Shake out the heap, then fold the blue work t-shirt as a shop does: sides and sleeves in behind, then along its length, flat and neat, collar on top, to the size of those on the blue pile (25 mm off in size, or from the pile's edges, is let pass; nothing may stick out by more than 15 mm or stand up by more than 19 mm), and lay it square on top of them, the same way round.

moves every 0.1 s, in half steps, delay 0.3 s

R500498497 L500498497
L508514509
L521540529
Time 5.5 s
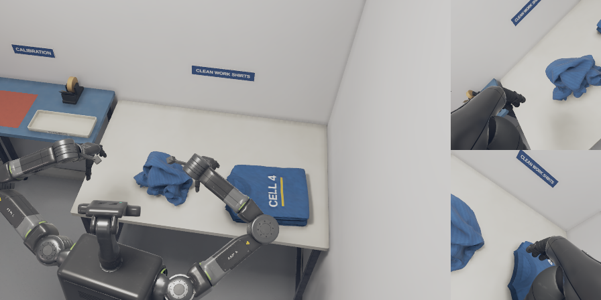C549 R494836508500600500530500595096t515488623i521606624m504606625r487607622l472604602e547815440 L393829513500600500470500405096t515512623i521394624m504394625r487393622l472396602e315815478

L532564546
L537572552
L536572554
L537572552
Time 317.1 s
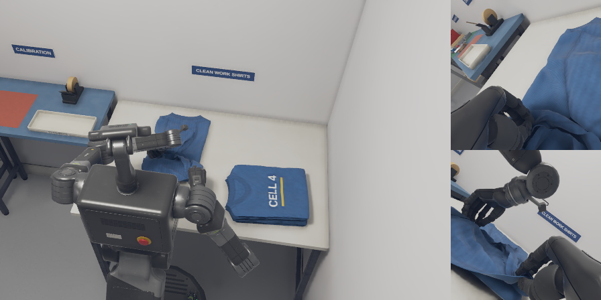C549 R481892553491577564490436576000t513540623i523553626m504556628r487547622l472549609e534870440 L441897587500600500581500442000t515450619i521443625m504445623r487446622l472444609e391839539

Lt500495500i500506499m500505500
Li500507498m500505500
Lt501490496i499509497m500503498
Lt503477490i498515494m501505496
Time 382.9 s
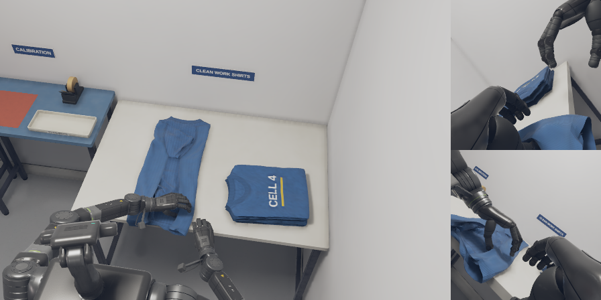C549 R490887476486579560482439577060t515510624i521584625m504584625r487585622l472587609e542855363 L474897507561578512423562485039t515480624i521426626m504425625r488427622l472425609e374841453

L493502498499500498500t500498500m500505500
L493502498t500495499i500503500m500501500r500505500l500505500
L493502498499502498500t501485496i500508498m500503499r500505500l500505500
L493500498t500497500i500504500m500504500
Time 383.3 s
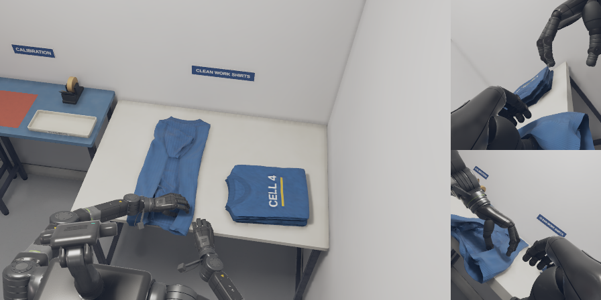C549 R490887476486579560482439577060t515510624i521584625m504584625r487585622l472587609e542855363 L472897506562578511423563486028t515474624i521432625m504431625r488432622l472429609e374842453

L493502498502502499500t500500501i500503500l500503500
L493502498t499503502i500501501m500504501r500503500l500504500
L492502496t500499501i500503500m500504500
L492500499499502498500t500497500i500504500m500505500r500505500l500504500
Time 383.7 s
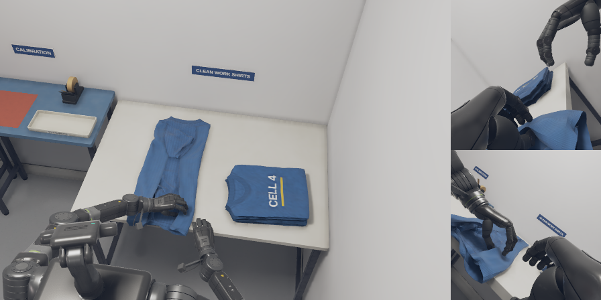C549 R490887476486579560482439577060t515510624i521584625m504584625r487585622l472587609e542855363 L471898506562578510424563487014t516466623i521438625m504435625r488437622l472435609e374842453

L493500498t500496500i500504500m500505500
L493502498t500495498i500502499m500501499r500504500l500504500
L495502497t501485495i500507498m500503498r500504500l500504500
L492502499502500499500t503475489i500512495m500506497
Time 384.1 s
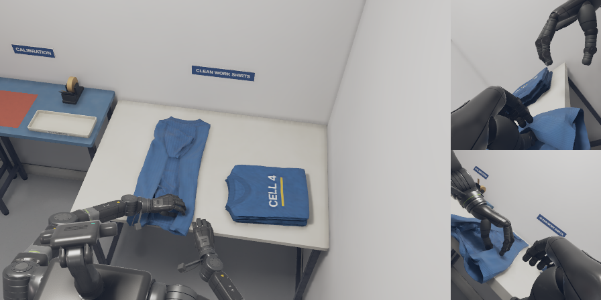C549 R490887476486579560482439577060t515510624i521584625m504584625r487585622l472587609e542855363 L470899506563577510424564487010t515466624i521441625m504440625r488441622l472439609e373843452

Lt503475489i499513495m500507498
Lm500506498
Lm500506498l501501500
Lt503477488i500515494m500507497r500502500l501502500
